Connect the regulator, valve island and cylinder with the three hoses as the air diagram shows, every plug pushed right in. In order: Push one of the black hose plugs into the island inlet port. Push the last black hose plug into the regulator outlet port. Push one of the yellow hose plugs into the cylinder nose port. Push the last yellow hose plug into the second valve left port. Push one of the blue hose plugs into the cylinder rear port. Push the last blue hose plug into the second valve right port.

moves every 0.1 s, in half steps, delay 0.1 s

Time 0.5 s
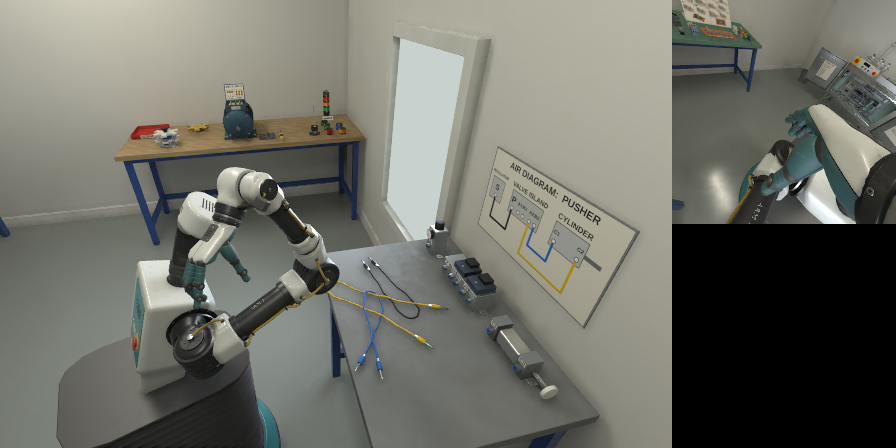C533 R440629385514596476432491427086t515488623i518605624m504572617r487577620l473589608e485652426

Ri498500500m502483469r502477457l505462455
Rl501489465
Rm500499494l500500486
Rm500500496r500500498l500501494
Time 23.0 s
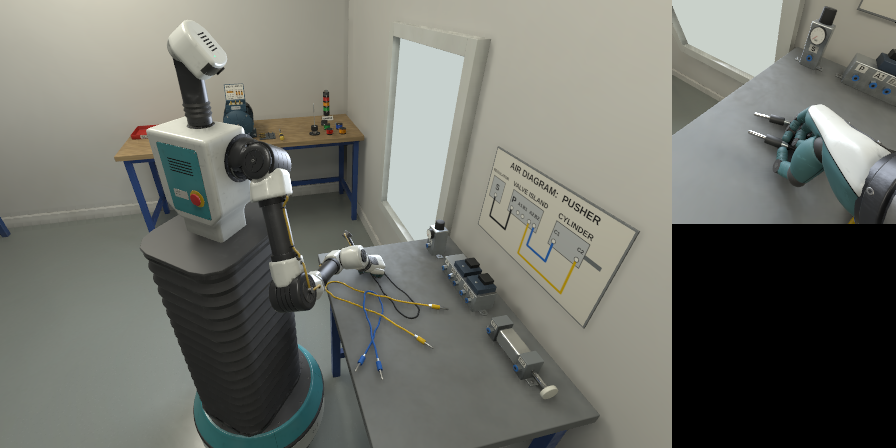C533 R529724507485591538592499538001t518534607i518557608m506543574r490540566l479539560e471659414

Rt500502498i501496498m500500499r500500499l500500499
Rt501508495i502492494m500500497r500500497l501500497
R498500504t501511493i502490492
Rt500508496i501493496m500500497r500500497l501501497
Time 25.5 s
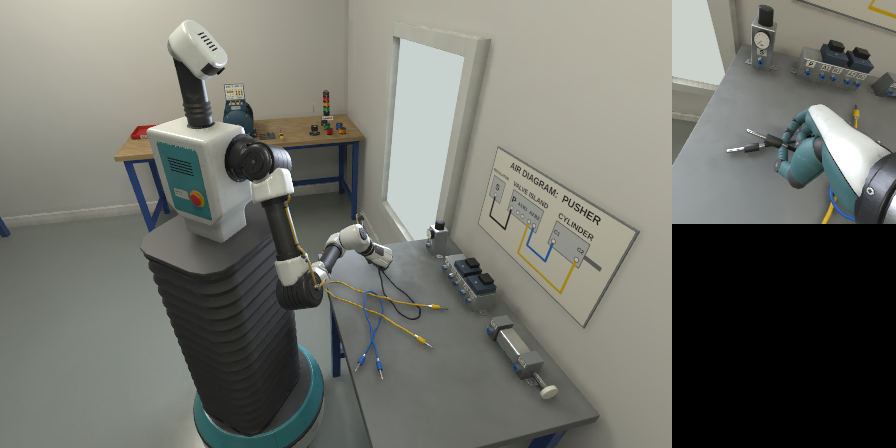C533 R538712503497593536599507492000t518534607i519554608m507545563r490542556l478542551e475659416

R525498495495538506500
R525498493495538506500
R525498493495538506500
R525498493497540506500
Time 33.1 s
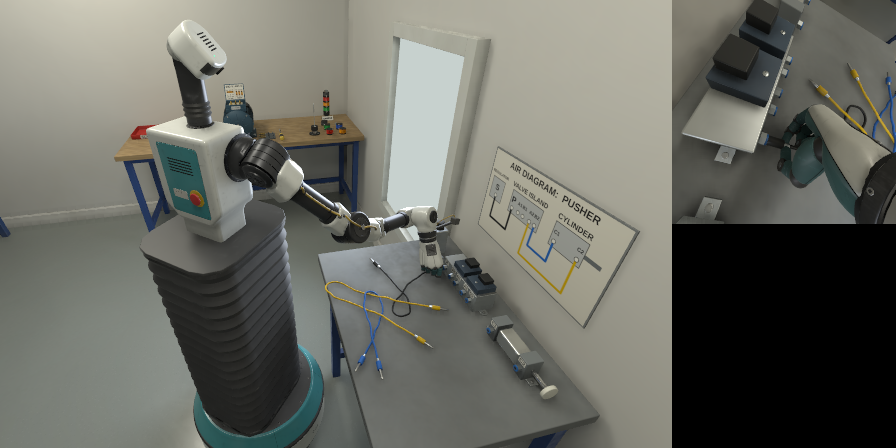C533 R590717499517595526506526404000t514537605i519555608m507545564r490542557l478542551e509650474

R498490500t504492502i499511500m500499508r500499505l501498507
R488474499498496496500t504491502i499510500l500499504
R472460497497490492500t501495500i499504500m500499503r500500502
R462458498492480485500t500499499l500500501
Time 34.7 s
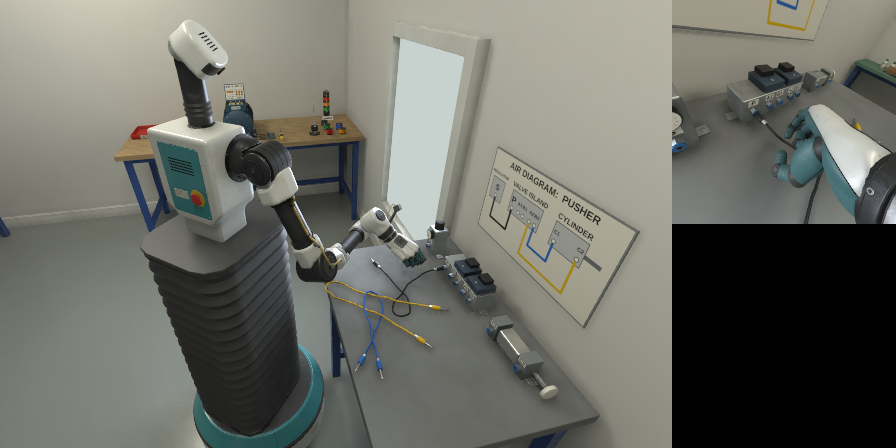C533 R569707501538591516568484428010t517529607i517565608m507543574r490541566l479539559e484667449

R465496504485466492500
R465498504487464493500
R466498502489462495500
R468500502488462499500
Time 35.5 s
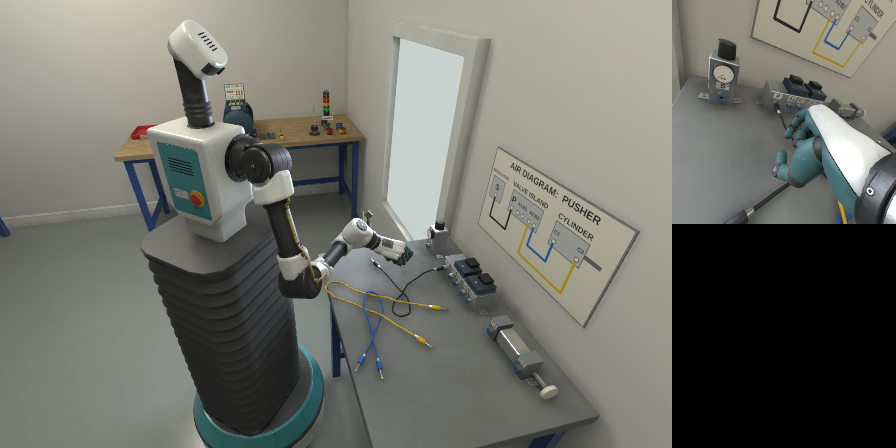C533 R556707502534592519592472473010t517529607i517565608m507543574r490541566l479539559e473667433

R474502503497466512500
R475502503499466512500
R475504503501466512500
R475504503500466514500
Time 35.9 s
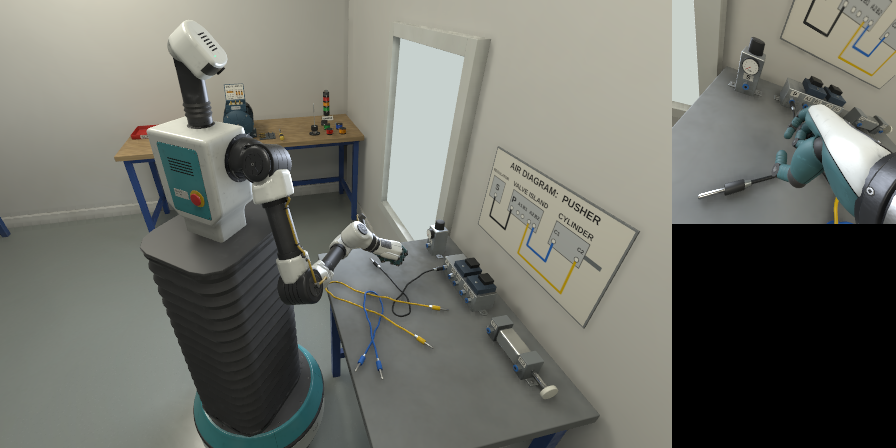C533 R551708503522595524598479496010t517529607i517565608m507543574r490541566l479539559e475664424

R477504504502466514500
R477504504504468515500
R477504504506468517500
R478504502508468517500
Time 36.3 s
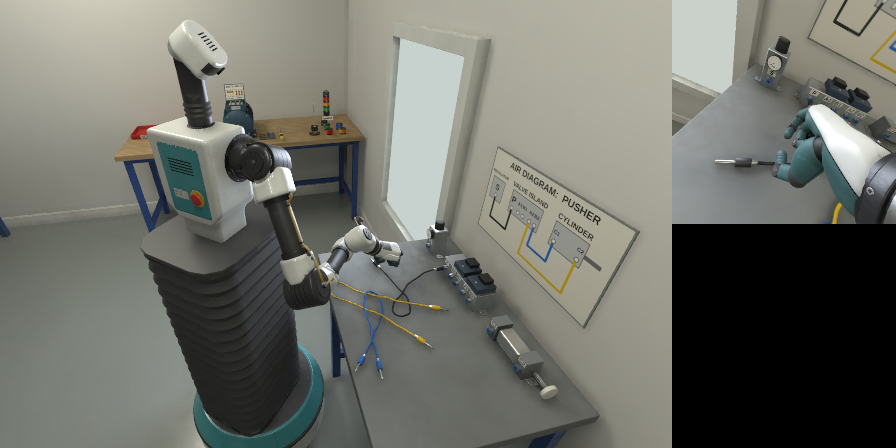C533 R546709504506595529598488518010t517529607i517565608m507543574r490541566l479539559e480657415

R480504502508470515500
R482506502508472515500
R485504504508476515500
R488504503507480511500
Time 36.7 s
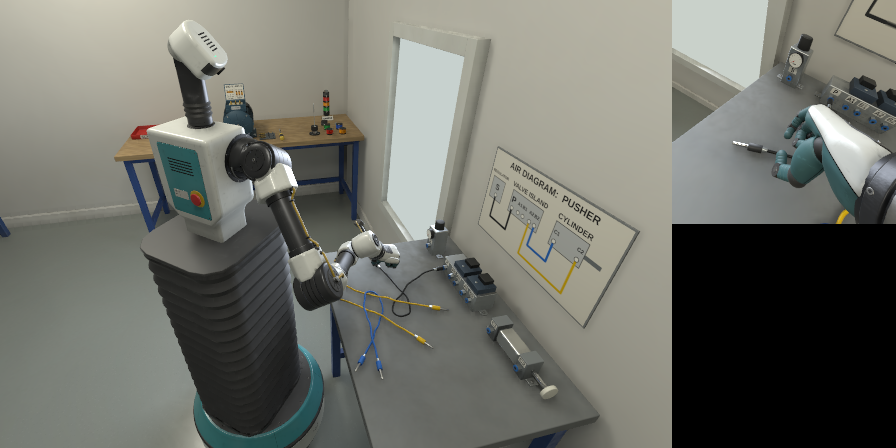C533 R541711504489593534593497538010t517529607i517565608m507543574r490541566l479539559e488649408

R490502503505486507500
R494500501504492504500
hold
hold
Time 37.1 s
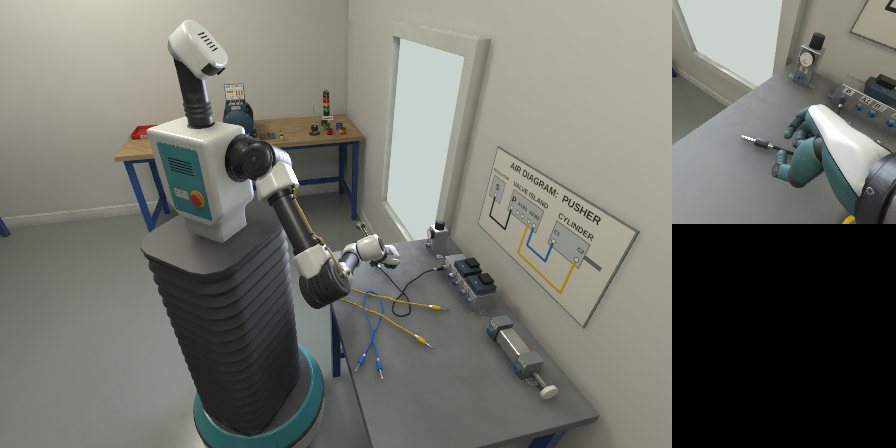C533 R539711504482591537589499545010t517529607i517565608m507543574r490541566l479539559e492644406

hold
hold
hold
R500500504
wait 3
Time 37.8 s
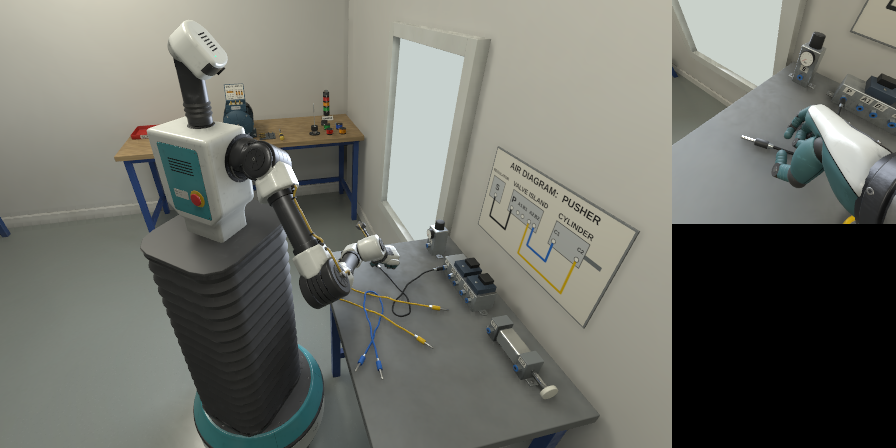C533 R540712505482591537589500545010t517529607i517565608m507543574r490541566l479539559e492645407

R498514514500496500500
R497530528500492500500
R496542534500490500500
R495544528498492500500
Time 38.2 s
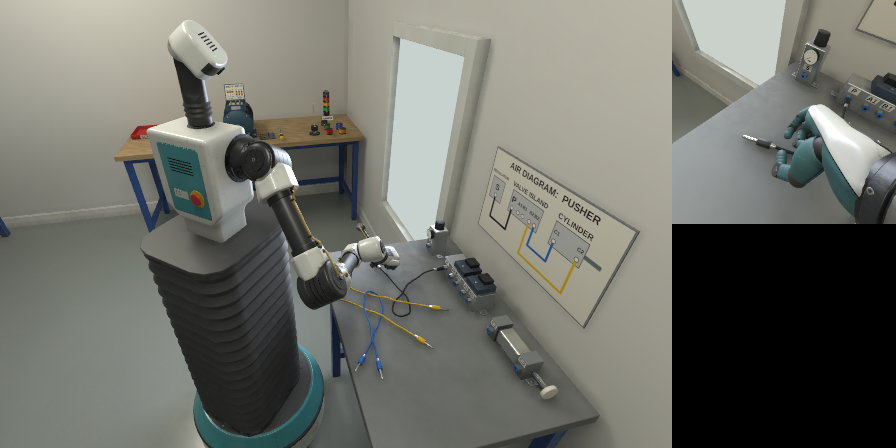C533 R539715507481591536588500547010t517529607i517565608m507543574r490541566l479539559e489649410

R496540518
R497530510500498500500
R500514504
R500504502
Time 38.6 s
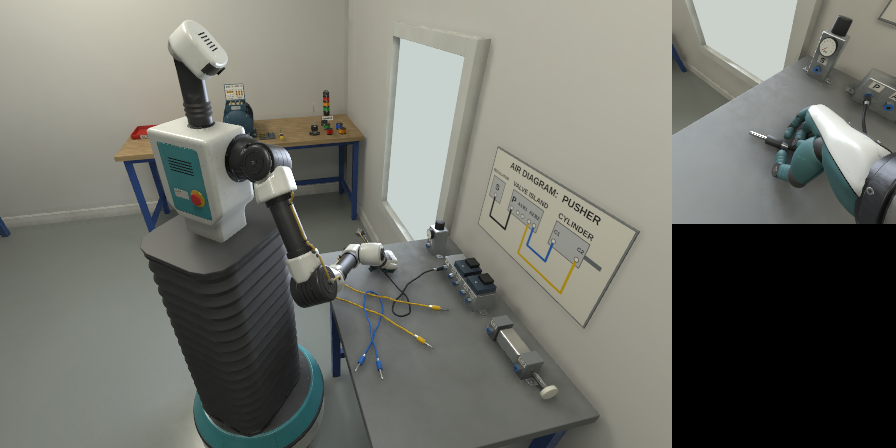C533 R539723511479591535586500551010t517529607i517565608m507543574r490541566l479539559e484657417

hold
Rt500504500i501495500
hold
Ri501495500
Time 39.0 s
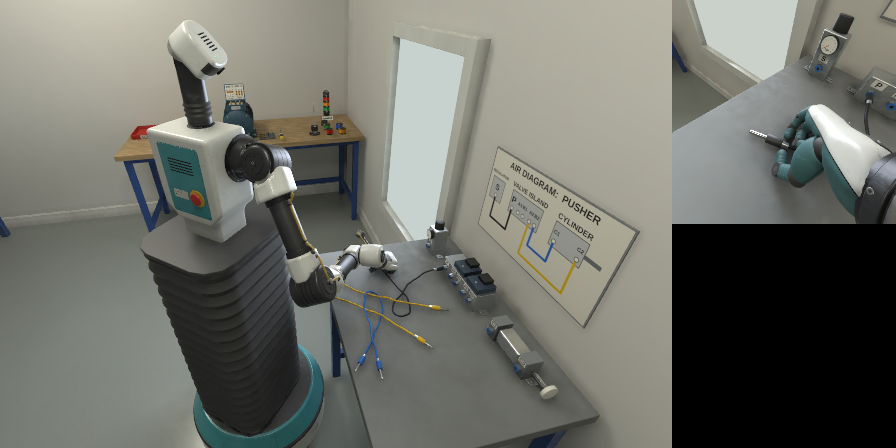C533 R539724511479591535586500551007t518531606i518563608m507543574r490541566l479539559e484657418

Ri500495500
Rt499502500i500495500
Ri500495500
Rt500503500i501495500
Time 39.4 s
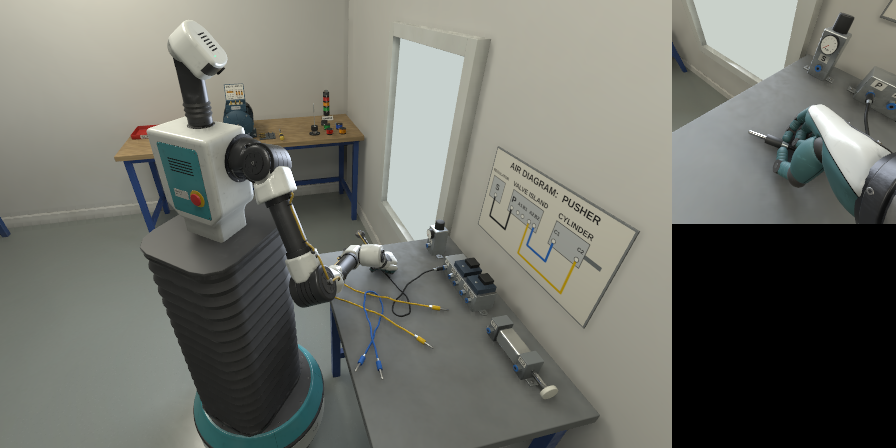C533 R539724511479591535586500551002t518534606i518557608m507543574r490541566l479539559e484657418

Rt500501499i500498499
Rt501507496i502494495m500500497r500500498l500501498
Rt501512493i502489492r500500497l501500497
Rt501509495i502492495m500500497l501501497
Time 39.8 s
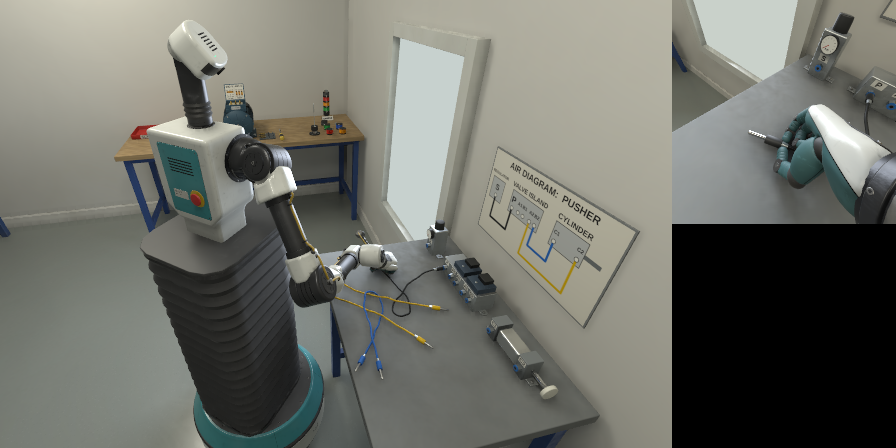C533 R539724511479591535586500551000t518534606i520555607m507544572r490541565l478539558e484657418

Rt501504498i499496498m500500497r500500497l501501497
R498494502t501505498i497495498m500500497r500500497
R498480502m500500497l500500498
R498464502m500500497r500500497l500500498
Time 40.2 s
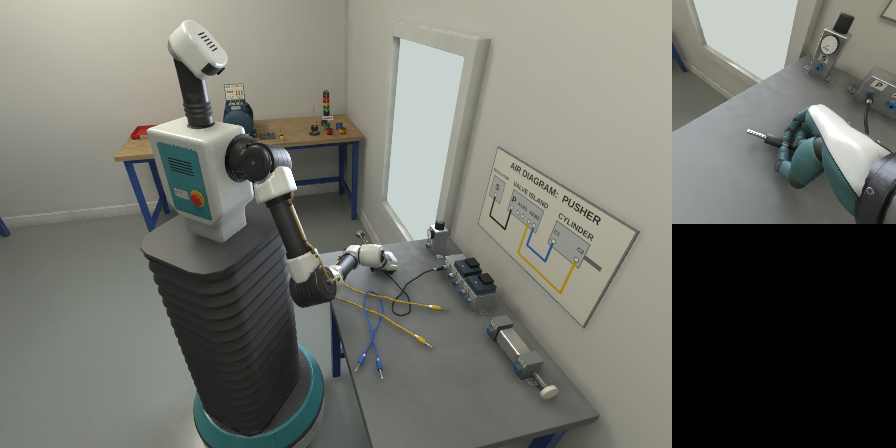C533 R539723511479591535586500551000t517535605i519555607m507544569r490541561l479540555e483657418

R500452502
R500452502t501506498i501493497m500500497r499501497l500501498
R498466502
hold
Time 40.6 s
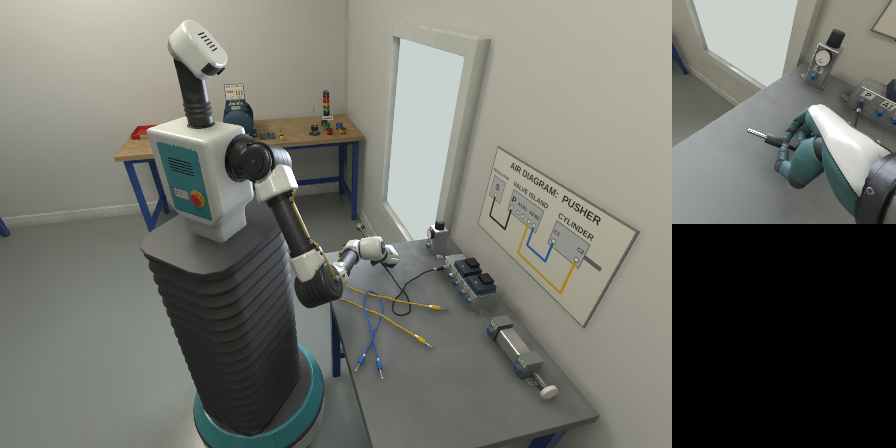C533 R539715511479591535586500551000t517535606i519555608m507544565r490541558l479541552e488653414

Rt501507497m500501498r500501499l500501499
hold
R500498502
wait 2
R502496500
hold
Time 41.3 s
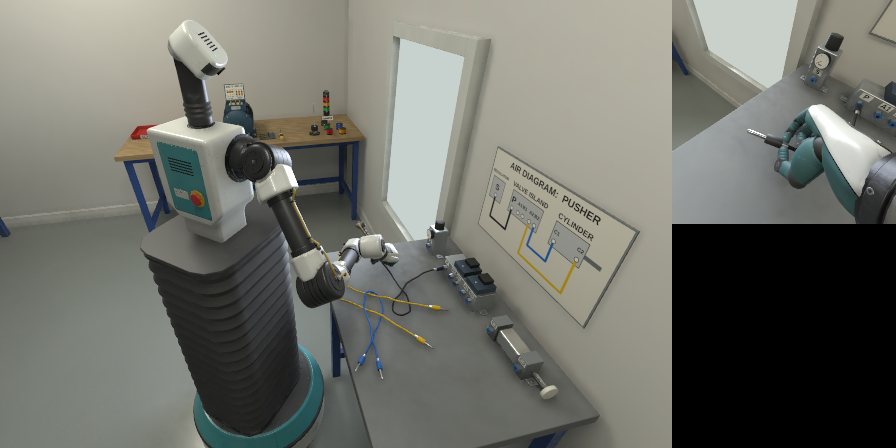C533 R539714511479591535586500551000t517535606i519555608m507545563r490542557l478542551e489652413

hold
hold
R502494502498510500500
R506492503496520502500
R508488503494530503500
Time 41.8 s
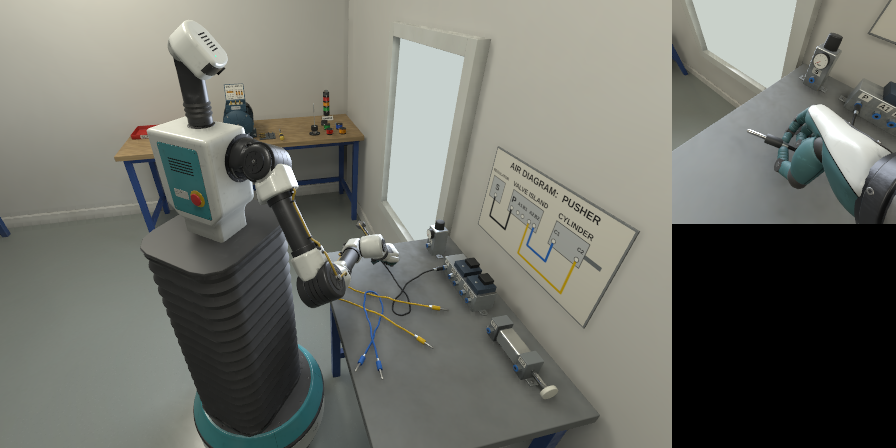C533 R540714510480591535587500549000t517535606i519555608m507545563r490542557l478542551e489651413

R510488501494534503500
R510488501494536503500
R512490501494538503500
R512492503494540503500
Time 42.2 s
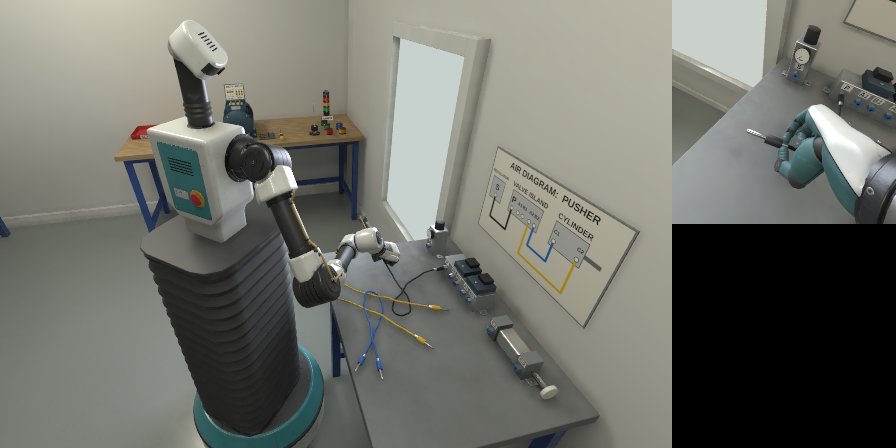C533 R542712510485592536596504529000t517535606i519555608m507545563r490542557l478542551e486655416

R512496503496540504500
R512498503495540506500
R512498501495540506500
R512498503495538506500t501508497i501493496r500501499
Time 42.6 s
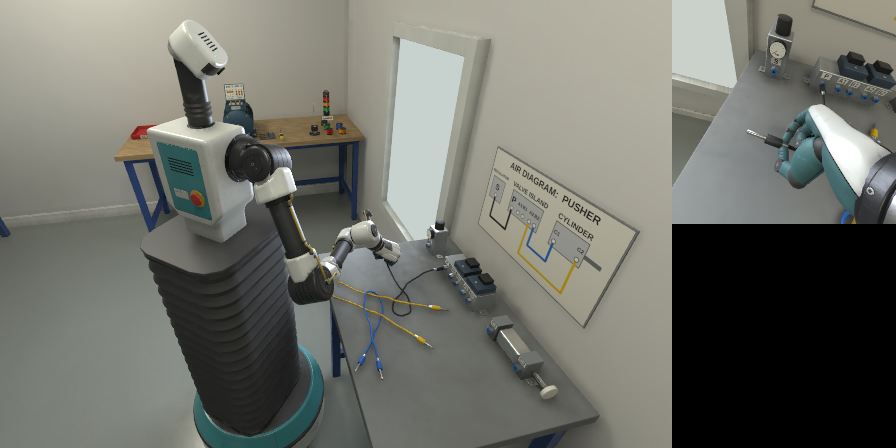C533 R545712510492593536600508501000t517535606i519555608m507545563r490542557l478542551e481661423

R512498501495538506500t501507497
R512498501495540506500
R512496501497540506500
R512498503497540506500
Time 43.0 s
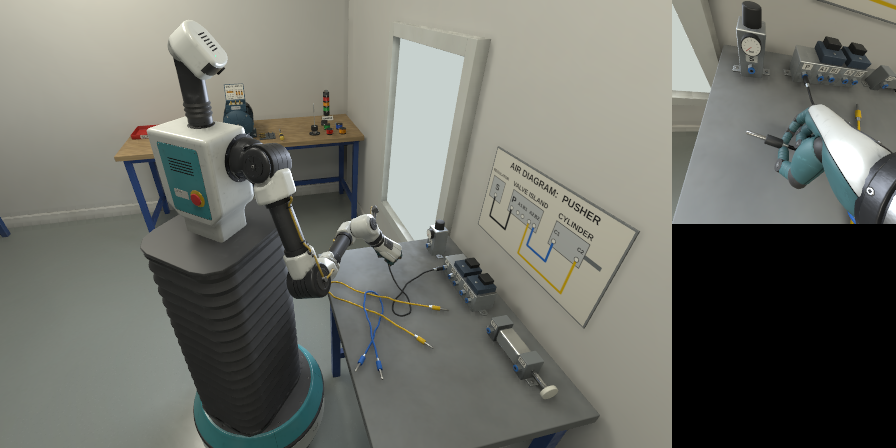C533 R548712510498594535596511475000t517535606i519555608m507545563r490543556l478542551e479665432

R514498504497540508500
R512500501497540508500
R512500501499538506500
R510502501499536506500
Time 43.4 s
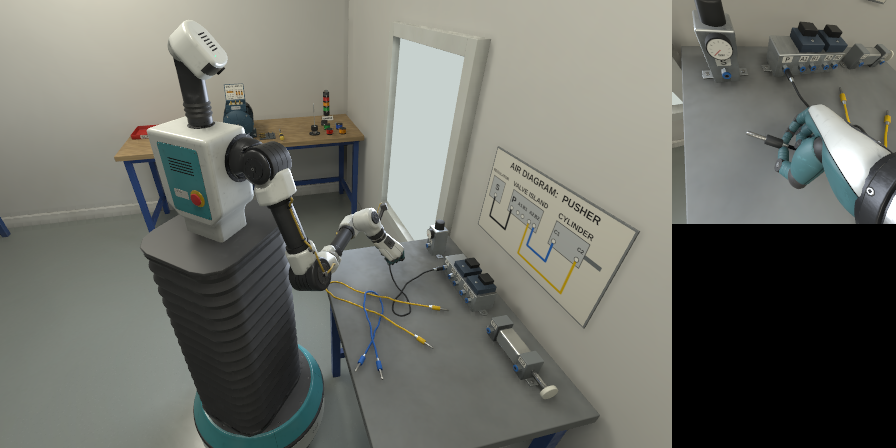C533 R551712511503594533585516449000t517535606i519555608m507545563r490543556l478542551e480668442

R512500501499534506500
R508500501500528504500
R506500501500520502500
R500500500500510502500
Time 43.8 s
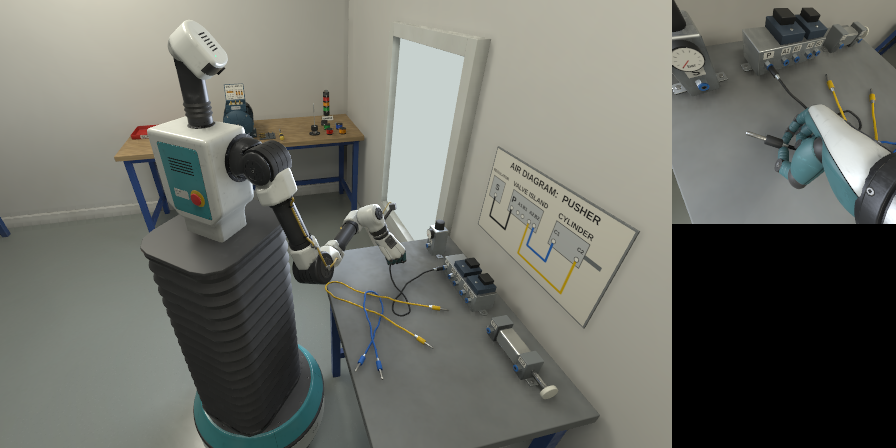C533 R553713511507594532570519431000t517535606i519555608m507545563r490543556l478542551e482668449

hold
hold
hold
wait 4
B503502498
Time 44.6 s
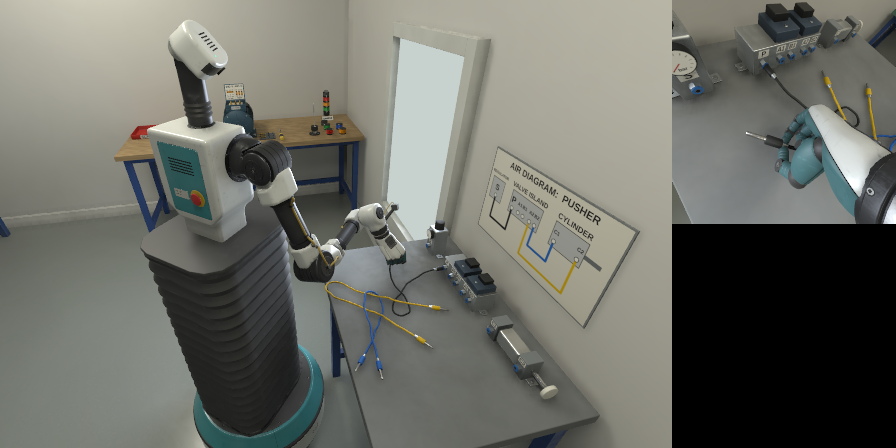C533 R554713510508594532567519428000t516535606i519555608m507545563r490543556l478542551e482668451

R498496500 B511508492
B522517484
B532525477
B541531471
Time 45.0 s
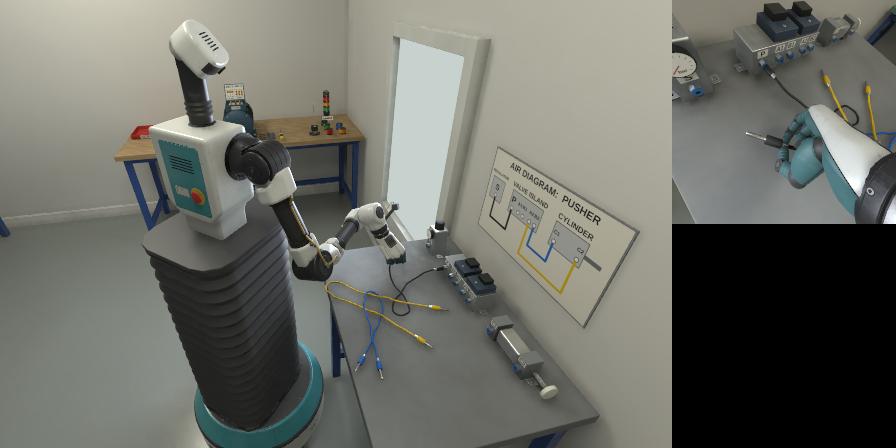C533 R553713512508594532564520426000t516535606i519555608m507545563r490543556l478542551e480668454

B546534468
B547534467
B544532469
B538528472
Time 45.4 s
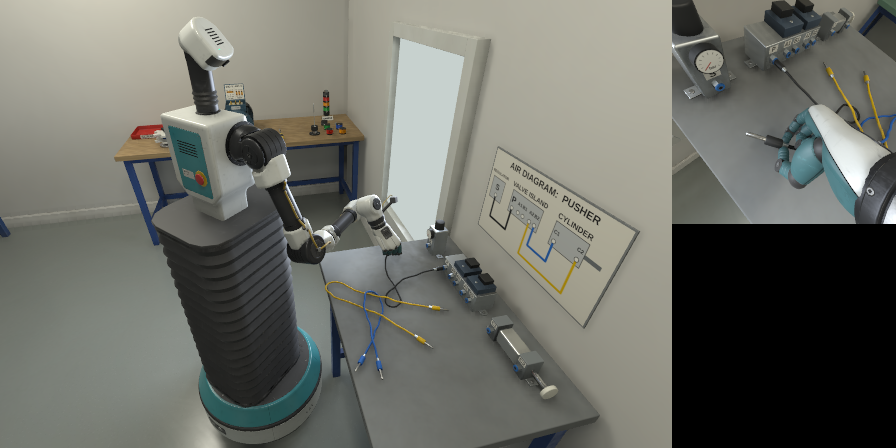C533 R553713524511594531557519420000t516535606i519555608m507545563r490543556l478542551e475668471

B529521479
B518513487
hold
hold
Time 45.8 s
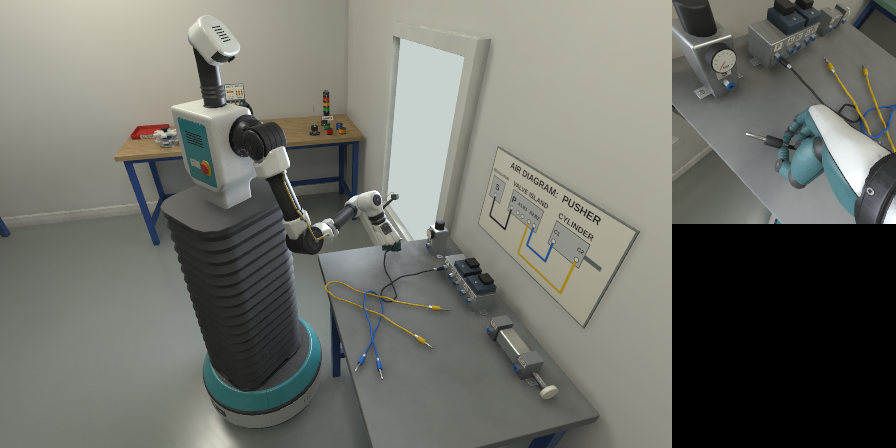C533 R553713530513595530553519417000t516535606i519555608m507545563r490543556l478542551e473668482

hold
hold
hold
hold
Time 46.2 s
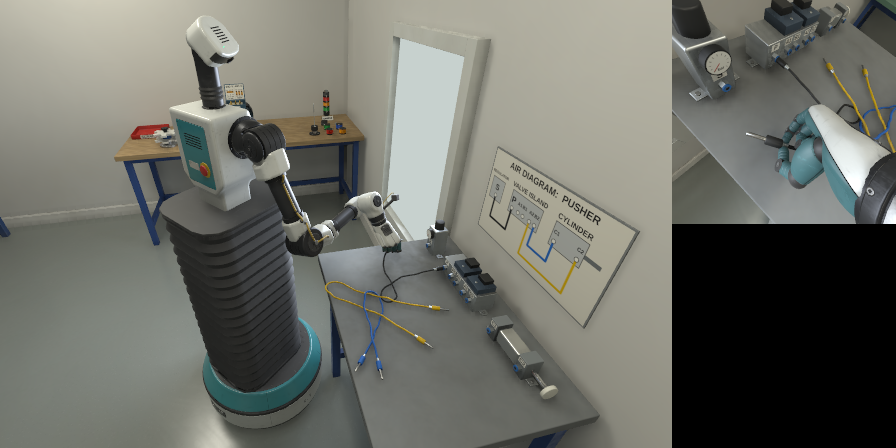C533 R553713528513594531553519417000t516535606i519555608m507545563r490543556l478542551e472668482

hold
hold
hold
R500496500500508500500
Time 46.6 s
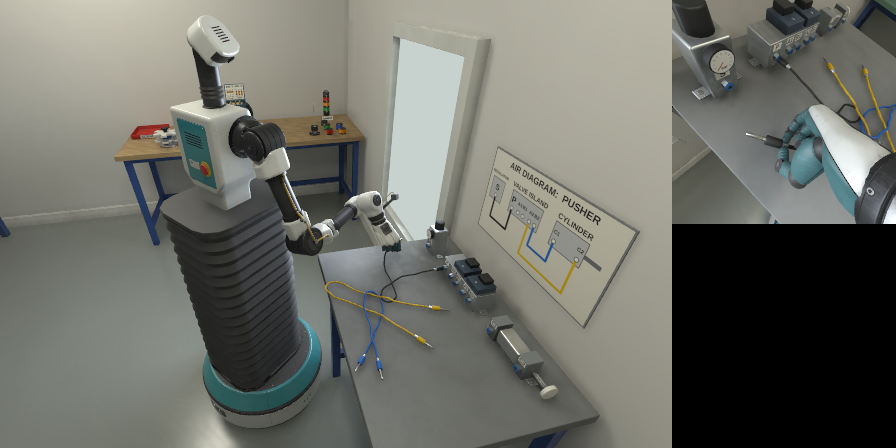C533 R553713529513594530553519417000t516535606i519555608m507545563r490543556l478542551e472668482

R504496500502518502500
R508496499502528504500
R510496497504532504500
R510496499504536504500
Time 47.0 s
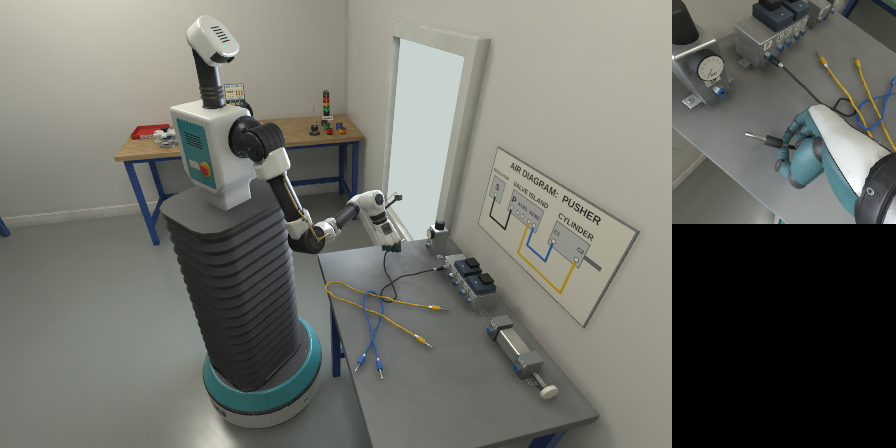C533 R555713529516594530541521411000t516535606i519554608m507545563r490543556l478542551e474668485

R512498497504536504500
R518500499504536502500
R528504502504532502500
R545512509502522502500
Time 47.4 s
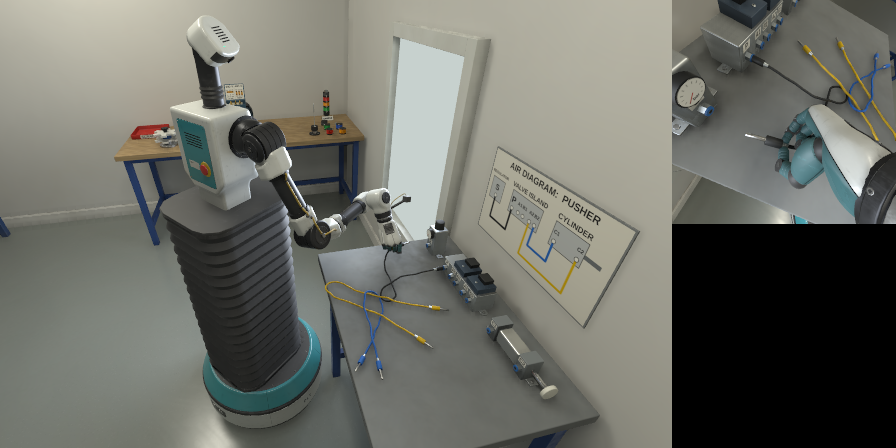C533 R558713528521594528518525405000t516535606i519554608m507545563r490543556l478542551e478667489

R559518514
R557516516500504500500t502508497
R545508513t502509496i502491495
R524500506t502510495i502490494
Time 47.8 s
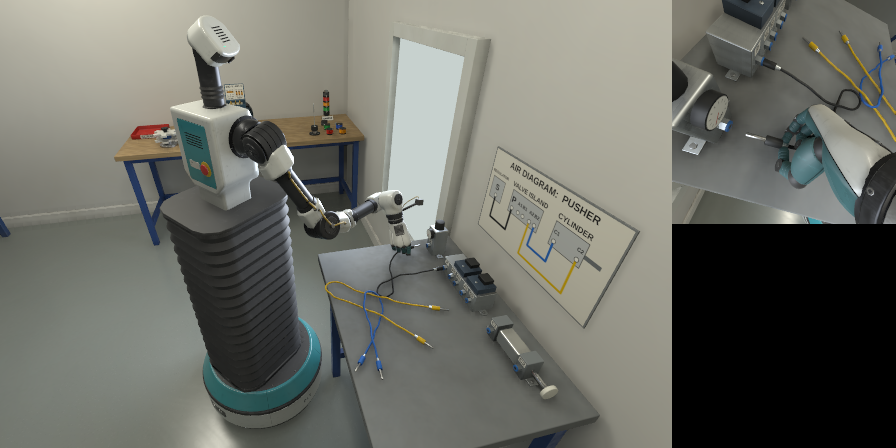C533 R569717530522594527511526404000t516535606i519555608m507545563r490543556l478542551e486663498

Ri502491495
Rt502507497i500494497
hold
hold
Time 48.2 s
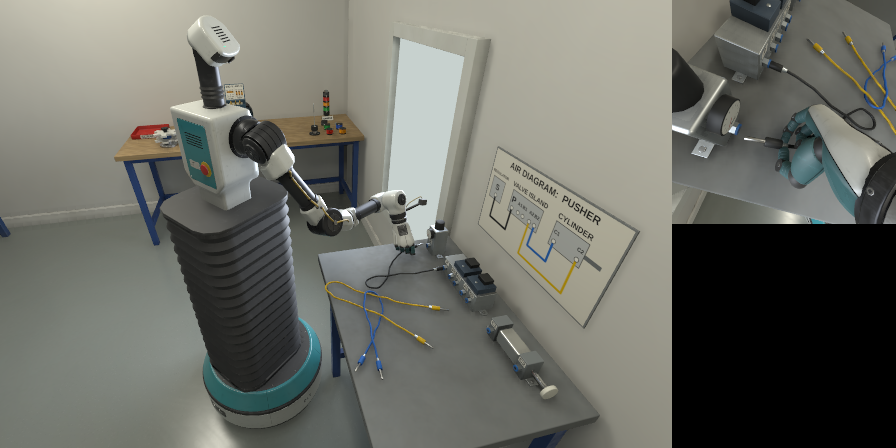C533 R571717531522594527511526404000t516535606i520554608m507545563r490543556l478542551e488662500

Ri501493496
hold
R500496502500504502500
R504496502500510506500
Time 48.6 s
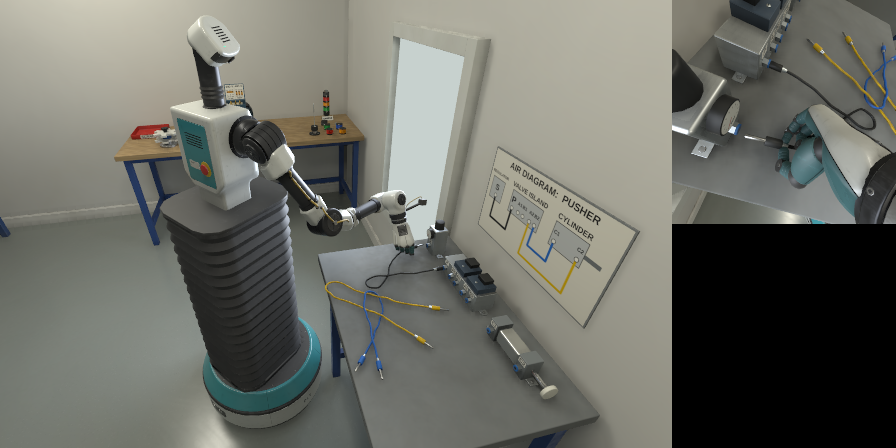C533 R571717531522594527511526404000t516535606i519554608m507545563r490543556l478542551e488662500

R506494504498514506500
R506494502498514506500
R506496504498510504500
R506496502500504502500
